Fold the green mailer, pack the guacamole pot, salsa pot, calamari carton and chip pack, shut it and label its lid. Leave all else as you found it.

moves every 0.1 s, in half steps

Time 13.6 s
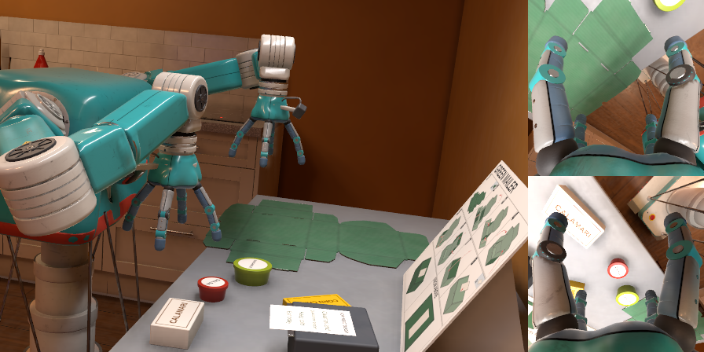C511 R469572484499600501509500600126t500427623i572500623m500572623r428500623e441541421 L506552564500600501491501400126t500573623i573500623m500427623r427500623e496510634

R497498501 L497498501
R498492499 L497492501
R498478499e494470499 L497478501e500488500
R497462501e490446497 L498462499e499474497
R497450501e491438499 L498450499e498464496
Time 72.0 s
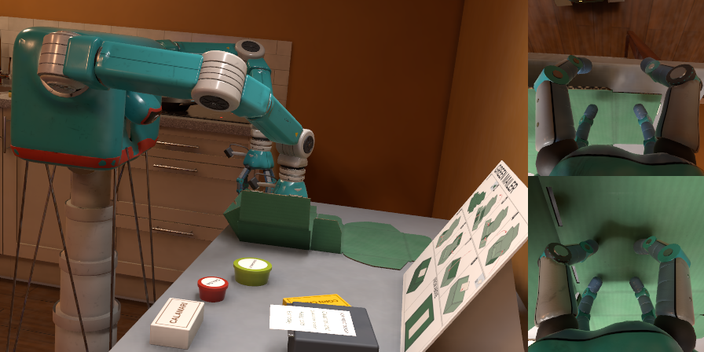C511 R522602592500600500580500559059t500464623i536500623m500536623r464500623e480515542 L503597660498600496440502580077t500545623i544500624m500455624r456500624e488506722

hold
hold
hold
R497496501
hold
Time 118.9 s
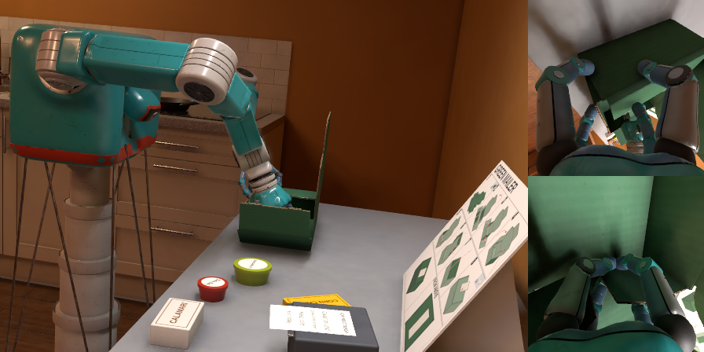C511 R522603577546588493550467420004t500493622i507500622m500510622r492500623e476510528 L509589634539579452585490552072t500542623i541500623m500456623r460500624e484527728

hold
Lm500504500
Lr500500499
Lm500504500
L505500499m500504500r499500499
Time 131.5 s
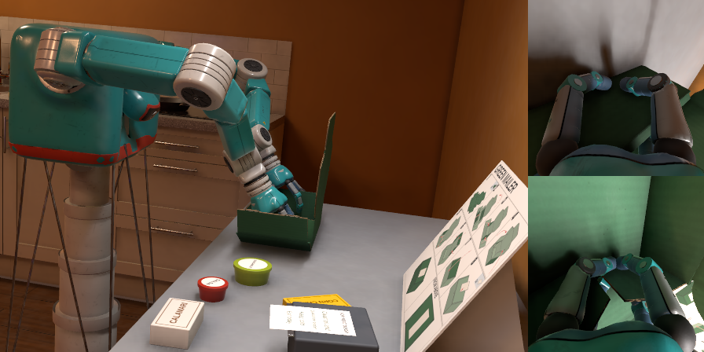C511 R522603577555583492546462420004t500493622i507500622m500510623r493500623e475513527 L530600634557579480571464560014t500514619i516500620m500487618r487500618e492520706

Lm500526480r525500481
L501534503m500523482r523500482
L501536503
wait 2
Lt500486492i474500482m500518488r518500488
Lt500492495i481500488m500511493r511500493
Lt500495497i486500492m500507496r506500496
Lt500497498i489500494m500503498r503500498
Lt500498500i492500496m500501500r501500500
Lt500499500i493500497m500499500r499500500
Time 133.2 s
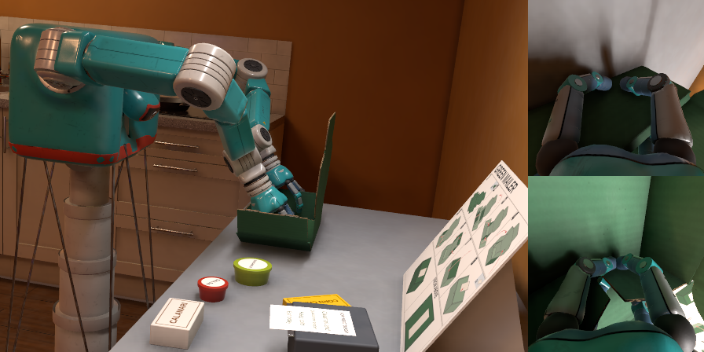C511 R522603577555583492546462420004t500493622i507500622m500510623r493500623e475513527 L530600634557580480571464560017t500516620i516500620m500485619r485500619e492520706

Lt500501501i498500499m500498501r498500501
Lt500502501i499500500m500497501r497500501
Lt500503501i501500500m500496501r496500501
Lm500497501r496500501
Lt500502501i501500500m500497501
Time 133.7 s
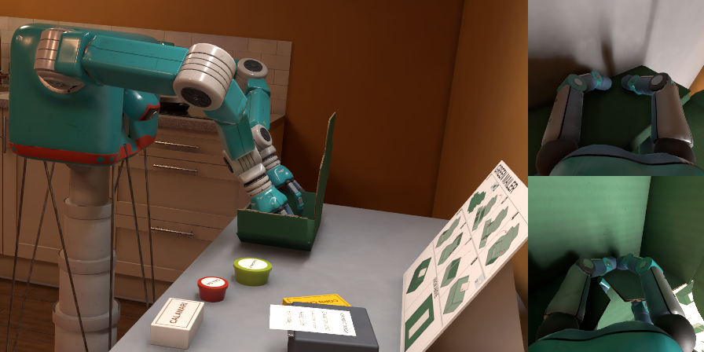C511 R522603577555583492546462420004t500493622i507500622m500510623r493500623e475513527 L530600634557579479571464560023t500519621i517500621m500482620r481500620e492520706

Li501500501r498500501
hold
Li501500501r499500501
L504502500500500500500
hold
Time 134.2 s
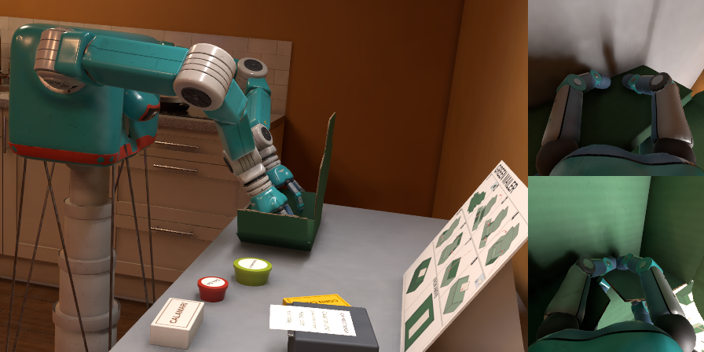C511 R522603577555583492546462420004t500493622i507500622m500510623r493500623e475513527 L530599634554582479573467560026t500520622i518500622m500480621r479500622e492519706

Lt500499500i498500500m500502500r502500500
hold
hold
Lt500498500i498500499
L500518500499500495500
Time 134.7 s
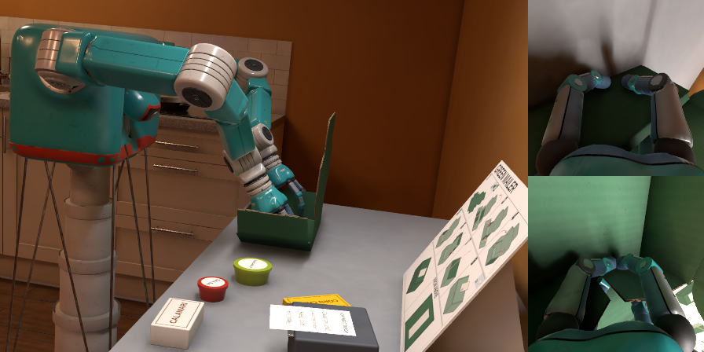C511 R522603577555583492546462420004t500493622i507500622m500510623r493500623e475513527 L530599634556580479572465560025t500518622i518500622m500479622r480500622e492520706

L499540502497498489500i497500499m500503500
L496548502497498489500r501500500
R499528497 L496550502
L496550502501500491500m500502499
R505502499500500500500 L505502499500500500500
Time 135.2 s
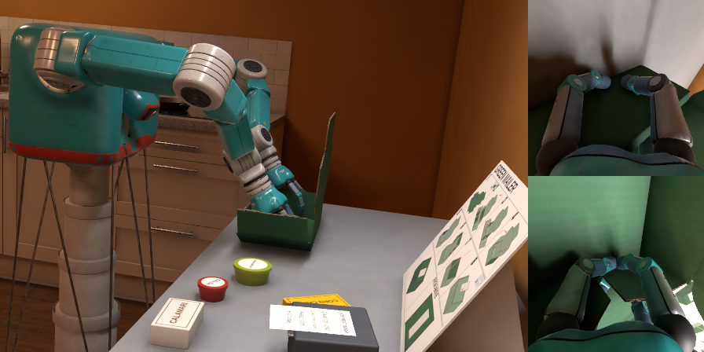C511 R522603577555583492546461420004t500493622i507500622m500510623r493500623e475513527 L531600633557579478572465560023t500518622i518500622m500481622r481500622e492521706

hold
hold
hold
hold
L504496498494506490500t500497499i493500497m500505498r504500498
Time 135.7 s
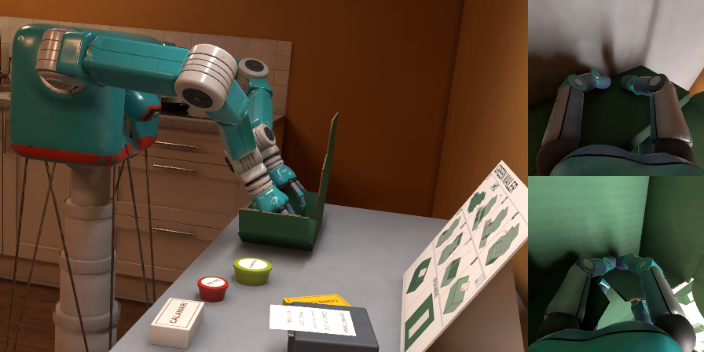C511 R523602577555583492546462420005t500492623i507500622m500510623r493500623e475513526 L532599633556580479572466560023t500518622i518500622m500481622r481500622e492520706

L508490498492510486500t500488494i480500489m500518491r517500491
L510488499493508489500t500479486i468500477m500530479r529500480
L507488497493508491500t500475482i463500469m500532475r530500476
L502488497m500524482r524500481
Lt500478484i464500469r523500482
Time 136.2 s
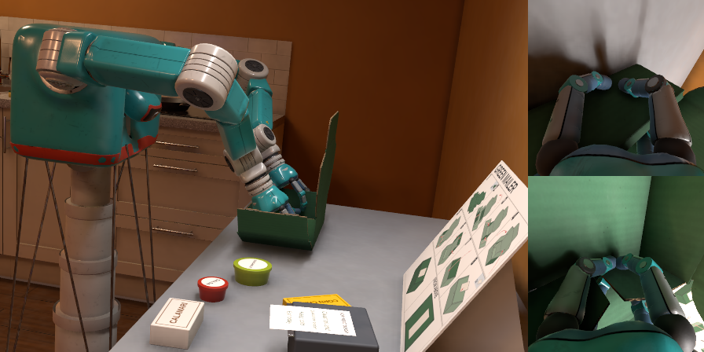C511 R523602577556583492545462420005t500492623i507500622m500510623r493500623e475513526 L534598633559577474573464558010t500513620i516500621m500490618r490500618e492520708

Lm501523483
Li464500468m501523483
Lm501523483r523501482
Lm502523483r523501482
Li463501467m502522483r523501482
Li463501467m502522483r523501482
Lt501481487i467501473m503520486r520501486
L499496497t501486491i473501481m503512493r513502492
L499498497t501491495i479502487m504505498r506502497
Lt501494497i483502490m504500500r501502500
Rt500510494i489499493m500488493r512499493 L497500498t501496498i486502492m504497501r498502501
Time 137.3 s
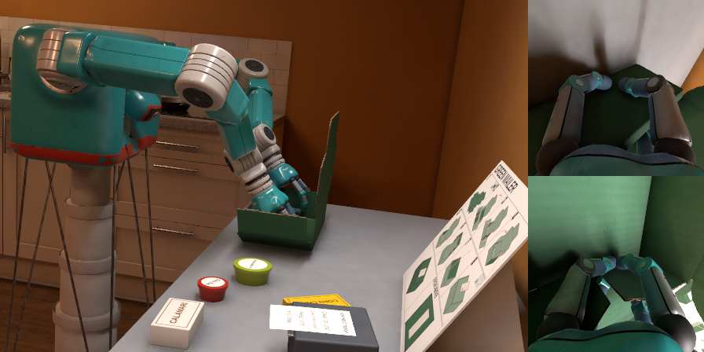C511 R523602577556583492545462420005t500492623i507500622m500510623r493500623e475513526 L534598633559576474573463558012t500514621i516500622m500489619r489500619e492520708

L497500498t501497498i488502493m504496502r496502502
Ri489499493r512499493 L498500499t501497499i490502495m504495502r495503502
Ri489499493r512499493 L498500499t501498499i491501496m503496502r495503502
Ri489499494r512499493 L497502501t501498499i492501496m503497501r496503501
Ri489499494r512499493 L498504503t501499499i493501496m502499500r498503500
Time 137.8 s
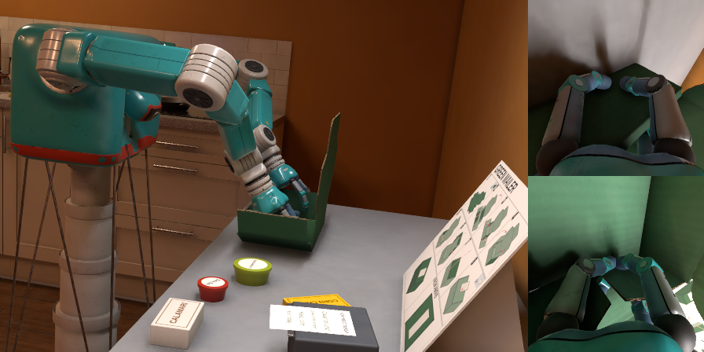C511 R523602577555583492545462420005t500492623i507500622m500510623r493500623e475513527 L534598633559576473573464558019t500516622i517500622m500483622r483500622e492521709

Ri489499494r512499493 L499506506i494501497m502500500r502500499
Ri489499494r512499493 Lt500499499i494501497m502500500r502500499
Ri489498494r512498493 Li494501498m502500500
Ri489498494r512498493 Lt500499500i494501498m502500500r499500500
Ri489498494r512498493 Li494501498m502500500
Ri489498494r512498493 L499508506i494501497m502500500
Rt500511494i489498494m500488494r512498493 L499514506i494501497m502500500r501500499
Ri489498494r512498493 L499522506i495501498m502500500
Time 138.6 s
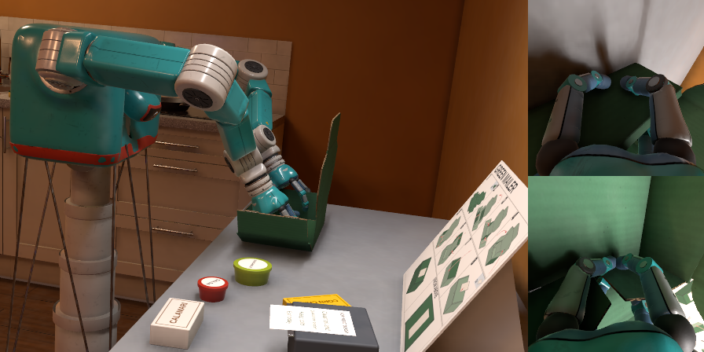C511 R523602577555583492545462420005t500492623i507500622m500510623r493500623e475513527 L534598633559576473573464558020t500516622i518500622m500483622r483500621e491521709

Ri489498494r512498493 L499528506i495501498m502500500
Ri489498494r512498493 L499534506i496500499m500502499
Ri489498493r512498493 L499538506
Ri489498493r512498493 L499540506
Ri489498493r511498493
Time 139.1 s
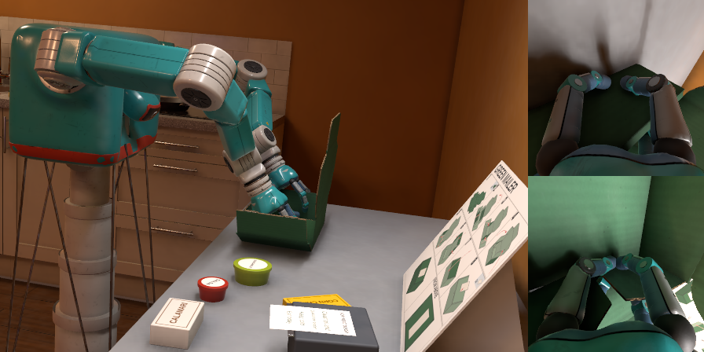C511 R522602576556583492545462420005t500492623i507500622m500510623r493500623e475513527 L534599633559577473573464558020t500517622i517500622m500483621r483500620e492521708

Ri489498494r511498493
Ri489498494r511498493
Ri489498494r511498494
Ri489498494r511498494
Ri489498494r511498494
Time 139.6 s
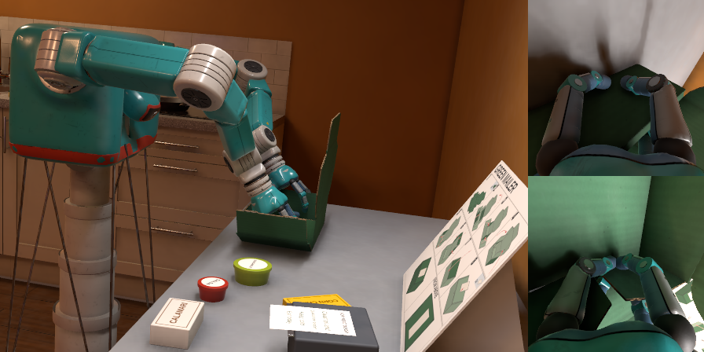C511 R522602577556583492545462420005t500492623i508500622m500510623r493500623e475513527 L534599633558577473573464558020t500517622i517500622m500483621r483500620e492521708

Ri489498494r511498494
Ri489498494r511498494
Ri489498494r511498494
Ri489498494r511498494 Lt500494497i489500495m500508496r507500497
Rt500511493i489498493r511498493 L499538506t500484491i476500486m500521487r520500488
Ri489498493r511498493 Lt500476483i465500473m500531475r531500477
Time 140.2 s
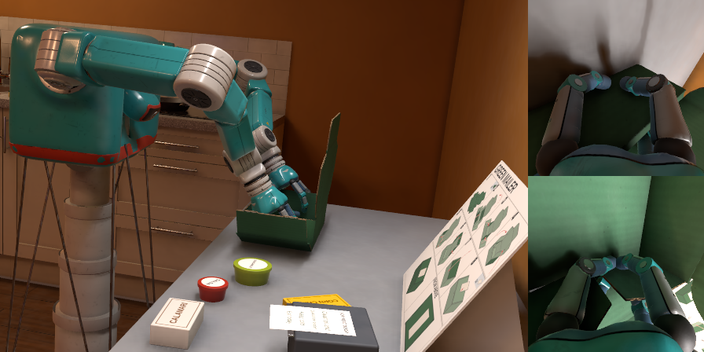C511 R522602576556583492545462420005t500492623i507500622m500510623r493500623e475513527 L534599633558577474573464558014t500515621i517500621m500488619r488500619e492521708

Ri489498494r511498494 Lt500476483i464500472m500531475r530500477
Ri489498494r511498494 Li465500472m500524480r524500481
Ri489498494r511498494
Ri489498494r511498494 L498538508
Ri489498494r511498494
Ri489498494m500489494r511498494
Ri489498494r511498494
Ri489498494r511498494
Ri489498494r511498494 Lt500481488i469500478m500520485r520500486
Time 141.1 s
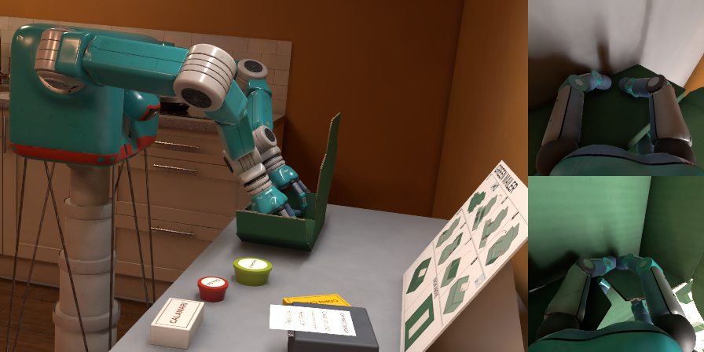C511 R522602576556583492545462420005t500492623i507500622m500510623r493500623e475513527 L534599633558577474573464557010t500514620i517500621m500491617r490500617e492521708

Ri489498494r511498494 Lt500486492i475500485m500514491r513500492
Ri489498494r511498494 Lt500490494i480500489m500509495r508500495
Ri489498494r511497494 Lt500493496i484500492m500505497r505500497
Ri489497493r511497493 L499540506t500494498i487500494m500503499r503500499
Ri489497493r511497493 Lt500495498i489500495m500502499r501500499
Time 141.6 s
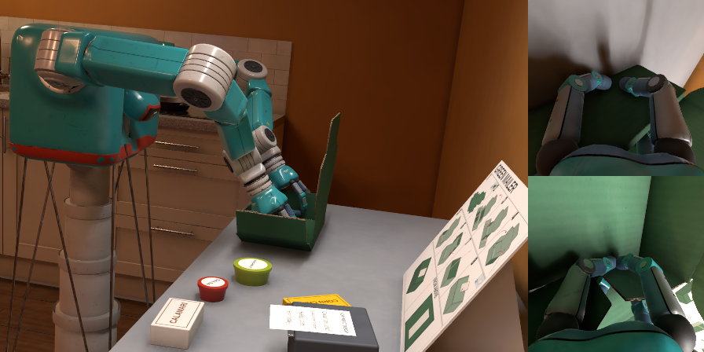C511 R522602576556583492545462420005t500492623i507500622m500510623r493500623e475513527 L534599633558577474573464558012t500515621i517500621m500490618r489500618e492521708

Ri489497494r511497494 L499538506t500496498i490500496m500501500r501500500
Ri489497494r511497494 Lt500496498i491500496m500500499r499500500
Ri489497494r511497494 Lt500497499i492500497m500499501r499500501
Rt500512493i489497494r511497494 Lm500499500
Ri489497494r511497494 Lt500497499i493500497r499500501
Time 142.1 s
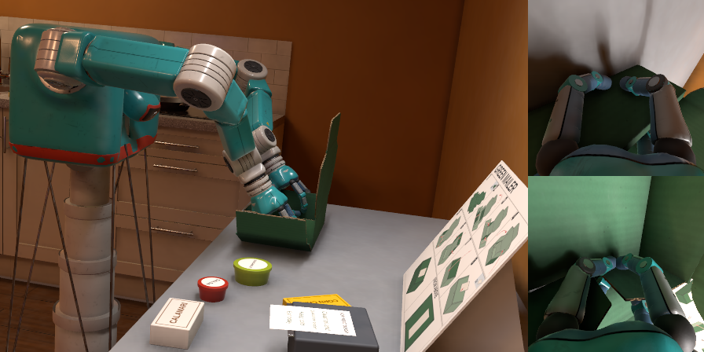C511 R522602576556583492545462420005t500492623i507500622m500510623r493500623e475513527 L534599633558577474573464558014t500516621i517500621m500488619r488500619e492521708

Ri489497494r511497494
Ri489497494r511497494 Lm500499500r499500500
Ri489497494r511497494 Lt500498499
Ri489497494r511497494 Li494500498
Ri489497494r511497494 Lm500499501r499500501
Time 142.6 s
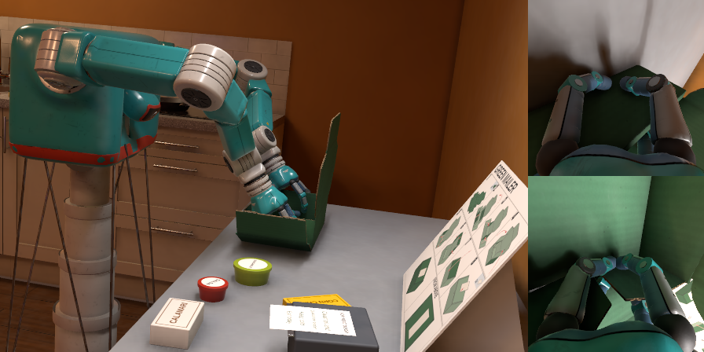C511 R522602576556583492545462420005t500492623i507500622m500510623r493500623e475513527 L534599633558577474573464558015t500516621i516500621m500487619r486500619e492521708

Ri489497494r511497494 Lt500499500i496500499m500498501r498500501
Ri489497494r511497494 L499538506i497500499r497500501
Ri489497494r511497494 Lt500500501m500497501r497500501
Ri489497494r511497494 Li498500500
Ri489497494r511497494 Lm500498501r498500501
Ri489497494m501490495r511497494 L499540506
Ri489497494r511497494 Lm500499501
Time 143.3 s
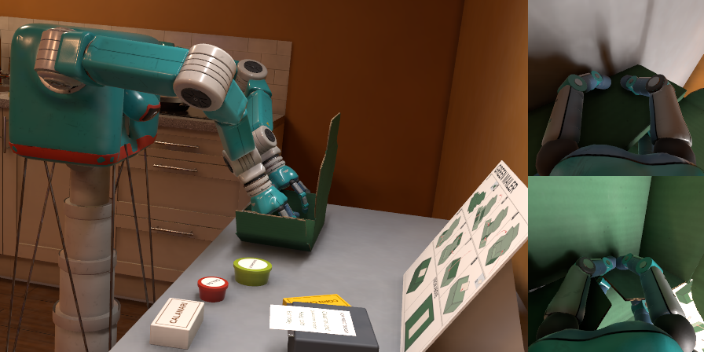C511 R522602576556583492545462420005t500492623i507500622m500510623r493500623e475513527 L534599633558577474574465558020t500517622i517500622m500483621r483500621e492521708

Ri489497494r511497494 Lt500500499
Ri489497494r511497494 Lr499500500
Ri489497494r511497494 Li498500499
Rt500511493i490497494m500491495r510497494
Rt500505497i495499498m500496498r504499498
R505502503t500499500i501500500m500501500r499500500e497512493
Rt500498500i502500500m500502500r498500500e497516493
R504502500t500497500i503500500m500503500r497500500e494518490
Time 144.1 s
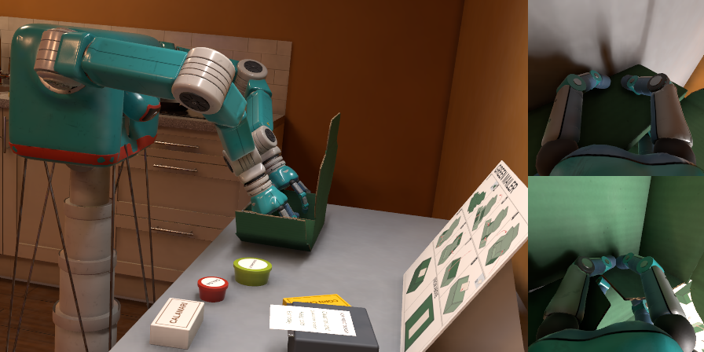C511 R522602577556583492546462420007t500491623i509500622m500511623r491500623e475514526 L534599633557577473574465557021t500518622i518500622m500483621r482500621e492521708

Rt500496500i504500500m500504500r496500500
Rt500494500i506500500m500506500r493500500
R502490497497504501500t500493500m500506500r492500500
R499476495496508500500t500493501i504500501m500506501r491500502
R496456495496508502500t500497501m500501501r492500502e496490488 L499538509
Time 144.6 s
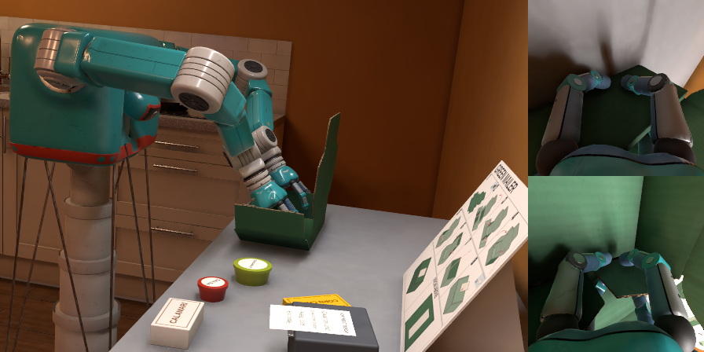C511 R522599576555583489543460419022t500483623i515500623m500518623r484500623e474514525 L534599633557577472575466557021t500518622i518500621m500483621r482500621e492521708

R491438499499504509500t500501500m500499500r498500501e492476481
R486420501503498523500m500497500r501500500 Li498500500m500499500
R483402501505496535500r503500500
R486426503503496530500
R495468504
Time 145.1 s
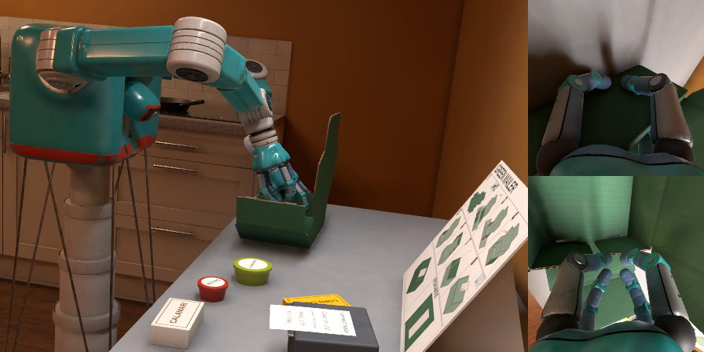C511 R517579577537592491551472419018t500484623i516500623m500516623r484500623e471501519 L534599633557577471575466557022t500518622i517500622m500482621r482500621e492521709

R502494501501500505500
hold
R504502500500500500500
hold
R503500499500498500500t500498500i502500500m500502500r498500500
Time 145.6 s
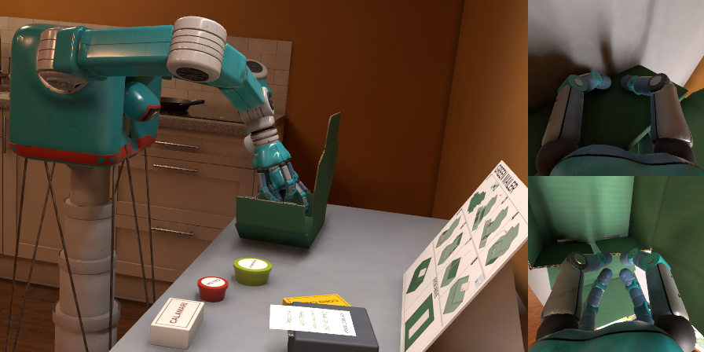C511 R517579577536593492552473419018t500484623i516500623m500516623r484500623e471501520 L534599633557577471575466557022t500518622i517500622m500482621r482500621e492521709

R501486494500478507500t500490500i510500500m500510500r490500500
R498466487499450513500t500488500i512500500m500512500r488500500
R496456484500434516500e471468462
R494456483501432514500e473472467
R495462481500434512500
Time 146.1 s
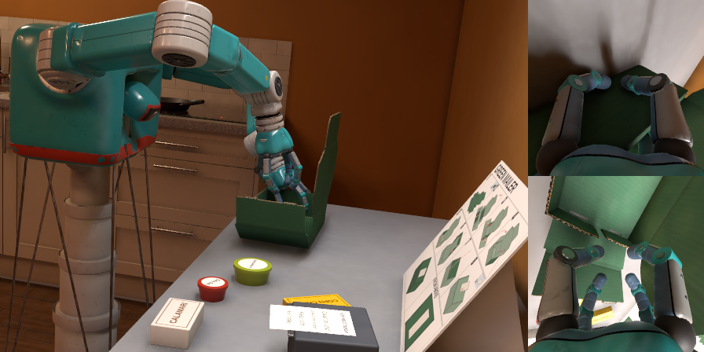C511 R515569573525597508587481455041t500472623i527500623m500527623r473500623e466495512 L534599633557577471575466557022t500518622i517500622m500482621r482500621e492521709

R496466479499436509500
R495474476498440503500
R497478475499440502500
R497486475497442501500
R498494476498446496500
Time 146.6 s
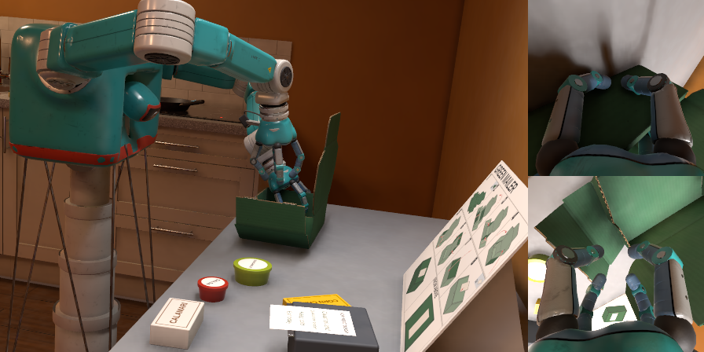C511 R513563567515597518598483509042t500472623i528500623m500528623r472500624e460495504 L534599633557577471575466557022t500518622i517500622m500482621r482500621e492521709

R498498473498446492500e478504475
R497502466503444488500e470508468
R496504463508442484500e463516461
R498506461511440478500e456520457
R498506461512440477500
